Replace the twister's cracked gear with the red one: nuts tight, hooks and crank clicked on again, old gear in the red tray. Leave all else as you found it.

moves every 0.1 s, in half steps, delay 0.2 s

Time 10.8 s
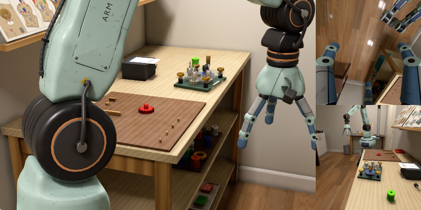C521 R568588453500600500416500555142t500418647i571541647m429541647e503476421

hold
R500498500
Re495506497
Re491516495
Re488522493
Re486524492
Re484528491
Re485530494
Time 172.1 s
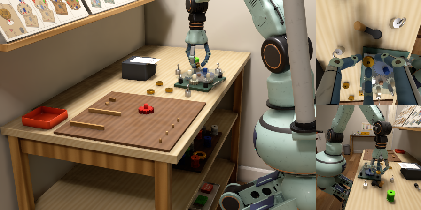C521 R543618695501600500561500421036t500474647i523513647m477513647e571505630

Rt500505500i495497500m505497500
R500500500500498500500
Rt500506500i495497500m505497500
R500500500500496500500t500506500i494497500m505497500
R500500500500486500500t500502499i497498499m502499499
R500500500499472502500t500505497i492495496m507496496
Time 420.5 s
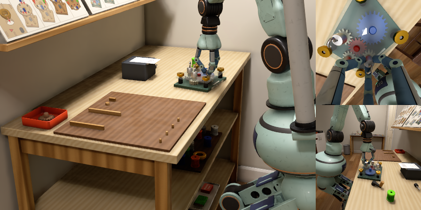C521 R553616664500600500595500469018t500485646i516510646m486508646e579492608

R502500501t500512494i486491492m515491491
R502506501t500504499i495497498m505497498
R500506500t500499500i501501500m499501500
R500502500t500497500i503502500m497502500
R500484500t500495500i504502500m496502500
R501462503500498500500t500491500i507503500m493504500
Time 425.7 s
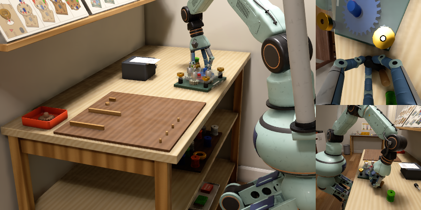C521 R554627708524594475434535567018t500484645i515509645m486508646e567527652

R488440480522552501500
R491436454530576503500
R496448432534586505500
R499464418530590507500
R503478411527592512500
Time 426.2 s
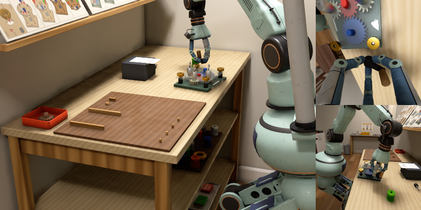C521 R551614702514598485470519594018t500484646i515509645m486508646e569515642

R506492421521578511500
R505506444511552508500
R501512469504528505500
R501508489
hold
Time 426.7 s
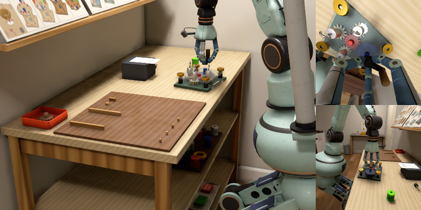C521 R551611682501600500535500594018t500483646i515509645m486508646e576497619

hold
Ri483488489m519490489
R500504500
R502516501
R502522501
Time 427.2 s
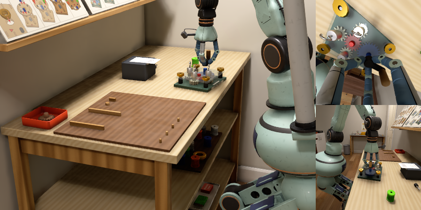C521 R551612682500600500537500593018t500483646i516509645m486508646e576496618

R500518500502500501500
R500512500
R500506500
hold
hold
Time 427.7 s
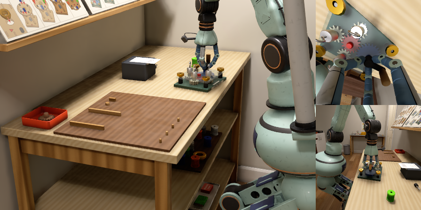C521 R552616682500600500537500593018t500483646i516509645m486508646e576497620

R500508500
R500518500
R500520500
R500524500
R500526500i482490490
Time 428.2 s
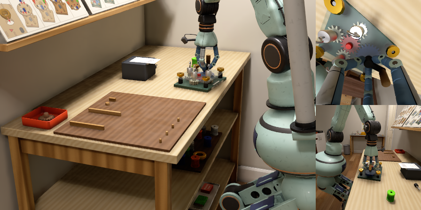C521 R552617682500600501537499593017t500483645i515509645m486508645e575498621

R500524500
R500524500
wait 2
R499510502
R499498502
R499494502
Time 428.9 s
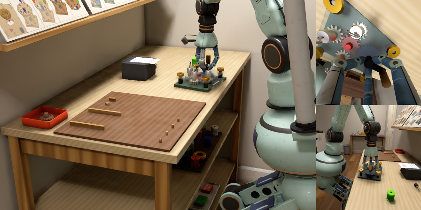C521 R552618682500600501537499593017t500484645i515509644m486508645e575498621

R500492500
R500490500
R500490500
hold
hold
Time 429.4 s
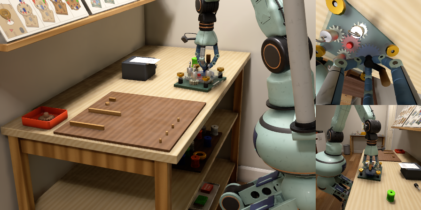C521 R552616682500600500537500593018t500483645i515509645m486508646e576497620

R500500500t500511495i486492493m514492492
R500506500t500504499i495497498m505497498
R500508500t500499500i501501500m499501500
R500502500t500497500i503502500m497502500
R500480500t500495500i504502500m496502500
R500458500t500485500i513507500m486508500
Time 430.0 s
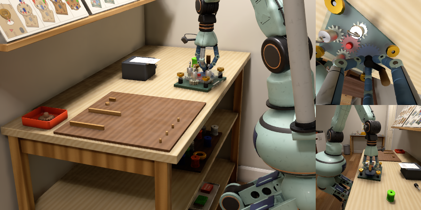C521 R552617682500600500537500593021t500482646i517510646m485509646e575498621

R502448496t500487500i510505500m488507500
R505444491t500492500i507504500m491505500
R519438469
R534430446i501501501
R545428429
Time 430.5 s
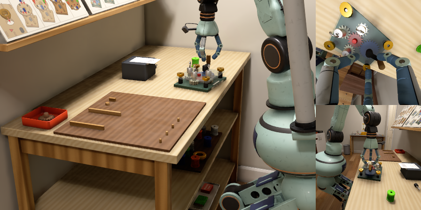C521 R553604680500600501537499593049t500468646i528516646m472516646e578494614

R550430425
R540448438
R528466456
R514482478
hold
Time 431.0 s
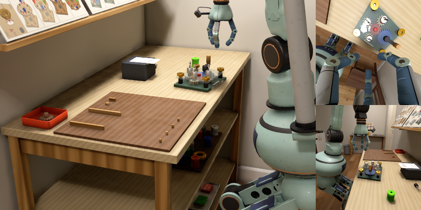C521 R564587662499600501537499593050t500467646i529517647m472516646e590486590

hold
hold
hold
hold
hold
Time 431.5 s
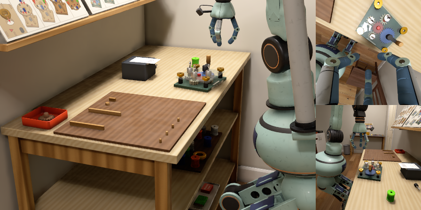C521 R565586661500600501537500593050t500467646i529517647m472516646e591486587

hold
hold
hold
hold
hold
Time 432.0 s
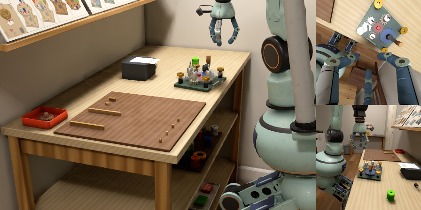C521 R565586661500600500537500593050t500467646i529517647m472516646e591486587

done
